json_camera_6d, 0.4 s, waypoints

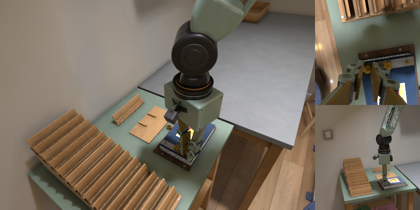R 97 141 604, 7 75 66, -60 -50 63, 16. Base. Camera 574, -7 -75 -66
{"arm": {"position": [0.097, 0.141, 0.604], "rotation": [-0.800, 0.435, -0.413, -0.596, -0.497, 0.631], "gripper": 0.016}, "base": [0.000, 0.000, 0.000]}

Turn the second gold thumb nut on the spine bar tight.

{"arm": {"position": [0.096, 0.141, 0.604], "rotation": [-0.997, 0.080, 0.013, -0.043, -0.656, 0.754], "gripper": 0.000}, "base": [0.000, 0.000, 0.000]}
